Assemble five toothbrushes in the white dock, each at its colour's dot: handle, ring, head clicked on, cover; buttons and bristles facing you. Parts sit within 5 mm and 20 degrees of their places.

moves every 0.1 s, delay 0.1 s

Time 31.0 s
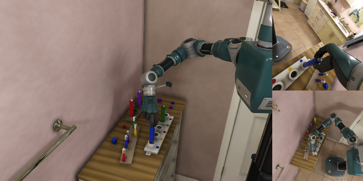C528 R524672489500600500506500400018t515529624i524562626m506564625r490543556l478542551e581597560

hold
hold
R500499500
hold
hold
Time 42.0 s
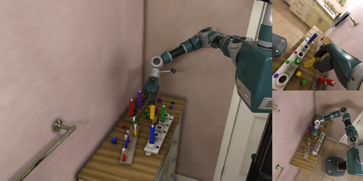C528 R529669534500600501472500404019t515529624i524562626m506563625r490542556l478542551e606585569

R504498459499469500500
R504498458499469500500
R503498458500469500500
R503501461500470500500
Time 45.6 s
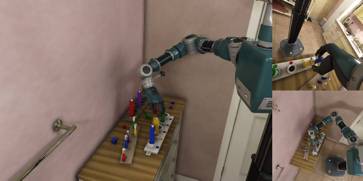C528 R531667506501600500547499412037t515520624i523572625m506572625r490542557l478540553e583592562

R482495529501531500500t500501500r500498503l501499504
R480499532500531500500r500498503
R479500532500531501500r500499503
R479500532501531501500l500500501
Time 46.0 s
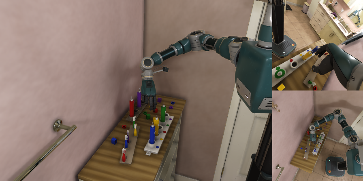C528 R523663518502600500502500400040t515519624i524574625m506574625r490539563l479539559e591588566

R480500532501531500500r500501502
R480500533501531500500
R480500533501531501500
R480500532501530501500
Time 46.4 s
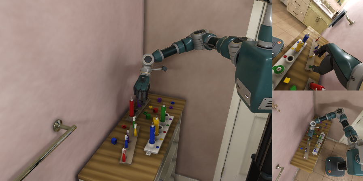C528 R514663531502600500459500409040t515519624i524574625m506574625r490540565l478539560e596587567

R480499532501530501500
R480499532501531501500
R480500531501531501500
R482503529501529501500e495498499
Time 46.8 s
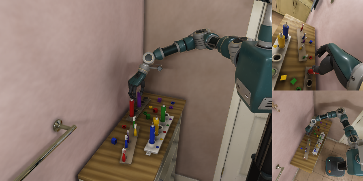C528 R505663545501600500425501434040t515519624i524574625m506574625r490540566l478539560e598587568

R484505525500526500500e493497499
R489507517500519500500e493501498
R494508509501511501500e495504499
R499506503501505501500
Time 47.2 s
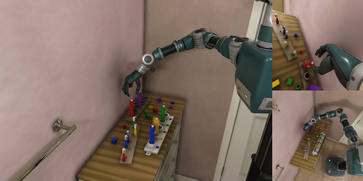C528 R498666556501600499406500465040t515519624i524574625m506574625r490540566l478539560e596586567

hold
hold
hold
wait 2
R501503499t500501500i500499500
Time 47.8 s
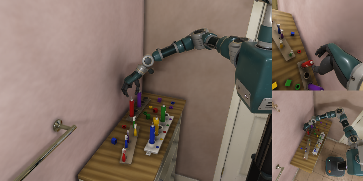C528 R497667557500600500405500469040t515519624i524574625m506574625r490540566l478539560e595586567

R501508499t501507499i499497499m500497499r500500499l501500499
R502516498t500502500i500498500m500498500r500500501l501500500
R502521498t500504500i500498500r500501500
R502524498t501510498i500494499m500495499r500501498l500500498
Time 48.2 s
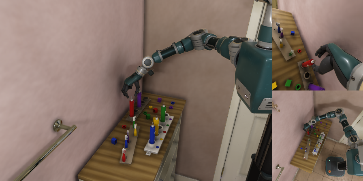C528 R497671557500600500405500469034t515523624i523572625m506573625r490540565l479539559e594588567

R501522498t500501500i500499500m500499500r500500501l499500500
R501518498t500496501i500501501r500500501l500500501
R501512498i500503501
hold
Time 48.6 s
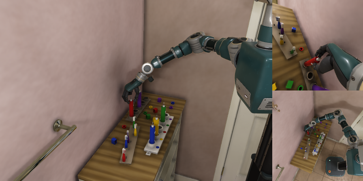C528 R498680557500600500405500469030t515526624i524570625m506571625r490540566l478539559e592591565

R501500498
hold
hold
hold
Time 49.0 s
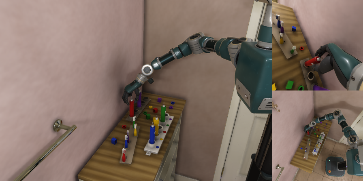C528 R498682557500600500405500469034t515522625i524571626m506571625r490541566l479539560e591592565

hold
R502498498
hold
hold
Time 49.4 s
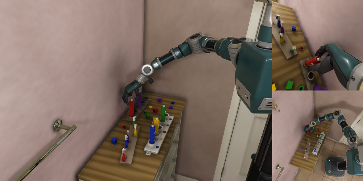C528 R498682557500600500405500469034t515522625i524571626m506571625r490541566l479539560e591592565

hold
Rt500504500i500497500m500498501
Rt500507500i500495500m500496501
Ri500495500m500495500
Rt500506500i500494500m501494500
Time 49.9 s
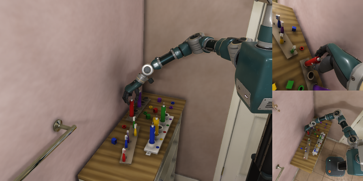C528 R498682557500600500405500469027t515527625i524568626m506569626r490541566l479539560e591592565

Rt500505500i500494500m501494500
Rt499500500i500494500m500499500
Rt500508498i499497499m499497498r500500499l500500499
Rt501517494i499494497m499493496r500500497l500500497
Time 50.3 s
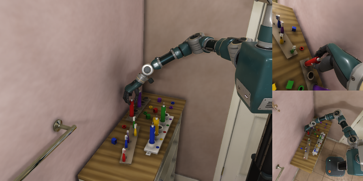C528 R498681557500600500405500469022t515527625i524563626m506565626r490541566l479539560e591592565

R501498498t502521493i499493497m500492496l501500497
R501492498t502516495i499494498m500493498r500500497
R502484497500501500500t502514496i499493498r500500497l501501497
R507475492500505500500
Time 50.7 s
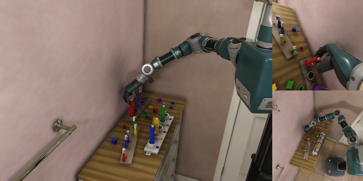C528 R498680557500600500405500469019t515530624i524564625m506566625r490540563l479539557e592592565

R515471486500510500500t502515496i499492498m500492497r500500497l500500498
R525477477500513500500t502517494i498491497m500491496r500500497l500500498
R532487471500515499500t502519494i498490497m500490496l500500498
R536494466500516499500t502520493r500501497l500501498
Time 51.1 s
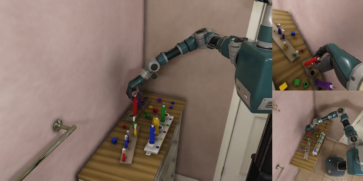C528 R505671551500600500402500483019t516530624i524564625m506565625r490540559l479540554e599586568

R539496463500517499500l500501498
R542496460500518500500
R544496459500519500500i498490497r499501499l500501499
R543496459500519500500
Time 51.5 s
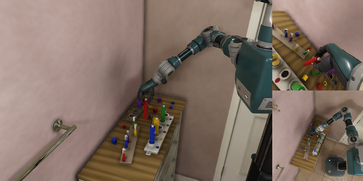C528 R521669537501600500400501507019t516530624i524564625m506565625r490541557l478541551e610583570

R540499461500518500500
R533502468500515500500r500501499
R522507479499510500500
R512508489499506500500
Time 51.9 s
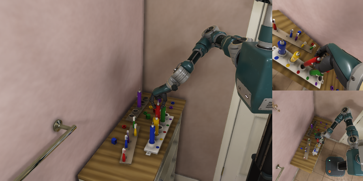C528 R536669523500600501404500529019t516530624i524564625m506565625r490542556l478542551e611584570

R505506495
hold
hold
hold
hold
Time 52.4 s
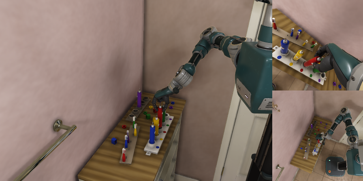C528 R537672521500600500405500533019t516530624i524564625m506565625r490543556l478542551e609585570

R501499499
R501499500
R501500500
hold
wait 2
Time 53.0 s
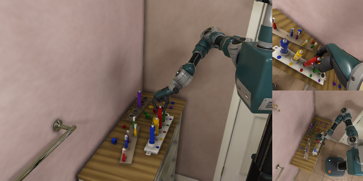C528 R537672522500600500405500533019t516530624i524564625m506565625r490543556l478542551e610585570

R502501498502500501500
R503503498503500502500
R503505497
R502507498
R501509499
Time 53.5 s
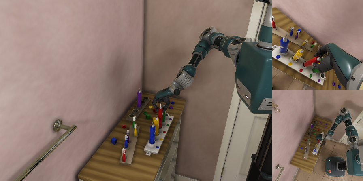C528 R538673521498600502405498533019t516530624i524564625m506565625r490543556l478542551e609586569

R501512499
R501512499
R502511498
R501507499
